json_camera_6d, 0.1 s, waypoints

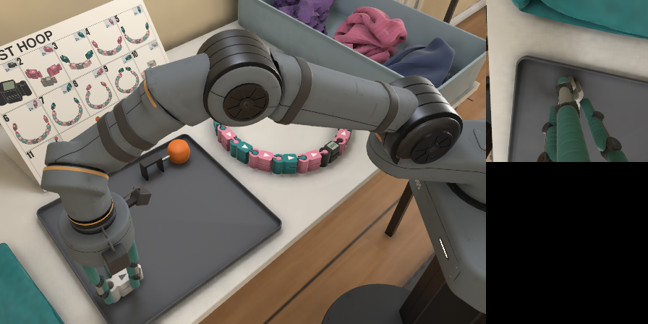R -220 213 783, -3 68 73, -99 6 -10, 41. Base. Camera 766, 3 -68 -73
{"arm": {"position": [-0.220, 0.213, 0.783], "rotation": [0.114, 0.729, -0.675, -0.993, 0.062, -0.100], "gripper": 0.041}, "base": [0.000, 0.000, 0.000]}

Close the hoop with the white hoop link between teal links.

{"arm": {"position": [-0.218, 0.181, 0.752], "rotation": [0.099, 0.731, -0.675, -0.994, 0.050, -0.092], "gripper": 0.029}, "base": [0.000, 0.000, 0.000]}
